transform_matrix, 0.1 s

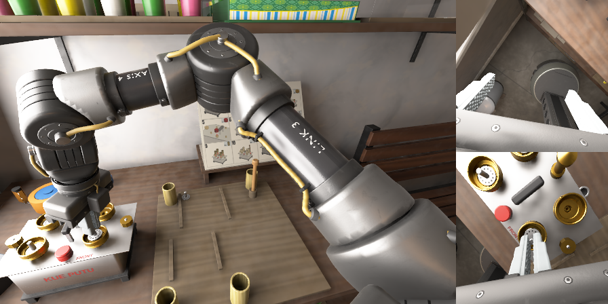R 538 21 168, 13 12 -98, 71 -70 0, 7. L 361 396 281, 0 0 -100, 10 -99 0, 110. Base. Head -34 32. Camera 124 -51 542, 70 -48 -52, -56 -83 0
right matrix: 0.690 0.713 0.125 0.538 0.702 -0.701 0.124 0.021 0.176 0.003 -0.984 0.168; gripper: 0.007
left matrix: 0.995 0.105 -0.003 0.361 0.105 -0.995 0.000 0.396 -0.003 -0.001 -1.000 0.281; gripper: 0.110
base: 0.000 0.000 0.000
head: -0.600 0.553

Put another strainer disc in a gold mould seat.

right matrix: 0.690 0.713 0.125 0.538 0.702 -0.701 0.124 0.021 0.176 0.003 -0.984 0.158; gripper: 0.000
